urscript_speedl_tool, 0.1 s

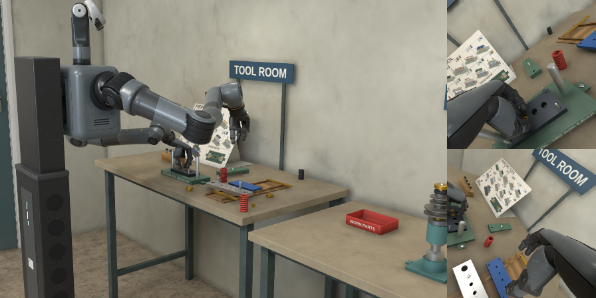R 59 376 2027, 1 100 0, 38 -1 93, 68, tips 17 4 124, 27 89 125, 6 89 125, -13 40 66. L -170 539 2238, 4 100 3, -77 5 -64, 18, tips 16 -30 123, 25 -64 125, 6 -64 125, -13 -40 62. Base. Camera 1393, 0 20 98, 100 -1 0

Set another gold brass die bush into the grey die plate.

speedl(in_tool([-0.025, -0.027, -0.095, 0.00, 0.00, 0.17]), a=5) # right
rq_move(122) # right
set_thumb([0.000, 0.050, 0.000]) # right
set_index([0.000, -0.041, 0.000]) # right
set_middle([0.000, -0.053, 0.000]) # right
set_ring([0.000, 0.000, 0.000]) # right
speedl(in_tool([-0.008, -0.010, -0.116, 0.00, 0.00, 0.00]), a=5) # left
rq_move(208) # left
set_thumb([0.000, 0.000, 0.000]) # left
set_index([0.000, 0.000, 0.000]) # left
set_middle([0.000, 0.000, 0.000]) # left
set_ring([0.003, -0.001, 0.013]) # left
set_base([0.000, 0.000, 0.00])
